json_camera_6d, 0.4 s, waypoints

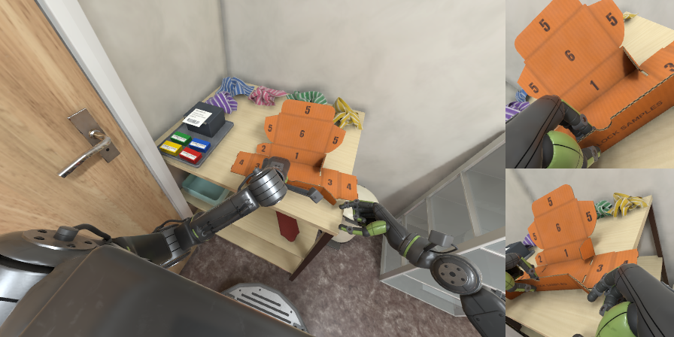R 249 132 531, -85 10 53, 29 -74 60, 29, tips 15 16 124, 15 77 125, 6 43 74, -10 40 66, -21 39 60. L 85 40 618, 5 45 89, -28 86 -42, 0, tips 15 -41 124, 23 -53 126, 7 -53 124, -10 -43 56, -22 -41 51. Base. Camera 1335, 0 -63 -78
{"right": {"position": [0.249, 0.132, 0.531], "rotation": [-0.449, -0.661, -0.601, 0.290, -0.744, 0.602], "gripper": 0.029, "thumb": [0.015, 0.016, 0.124], "index": [0.015, 0.077, 0.125], "middle": [0.006, 0.043, 0.074], "ring": [-0.010, 0.040, 0.066], "little": [-0.021, 0.039, 0.060]}, "left": {"position": [0.085, 0.040, 0.618], "rotation": [0.957, 0.231, -0.174, -0.285, 0.862, -0.419], "gripper": 0.000, "thumb": [0.015, -0.041, 0.124], "index": [0.023, -0.053, 0.126], "middle": [0.007, -0.053, 0.124], "ring": [-0.010, -0.043, 0.056], "little": [-0.022, -0.041, 0.051]}, "base": [0.000, 0.000, 0.000]}

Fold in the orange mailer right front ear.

{"right": {"position": [0.245, 0.086, 0.570], "rotation": [-0.447, -0.661, -0.603, 0.285, -0.744, 0.604], "gripper": 0.029, "thumb": [0.015, 0.016, 0.124], "index": [0.015, 0.077, 0.125], "middle": [0.006, 0.043, 0.074], "ring": [-0.010, 0.040, 0.066], "little": [-0.021, 0.039, 0.059]}, "left": {"position": [0.085, 0.045, 0.623], "rotation": [0.953, 0.245, -0.180, -0.300, 0.854, -0.425], "gripper": 0.000, "thumb": [0.020, -0.077, 0.103], "index": [0.018, -0.032, 0.115], "middle": [0.005, -0.036, 0.114], "ring": [-0.010, -0.043, 0.056], "little": [-0.021, -0.041, 0.051]}, "base": [0.000, 0.000, 0.001]}
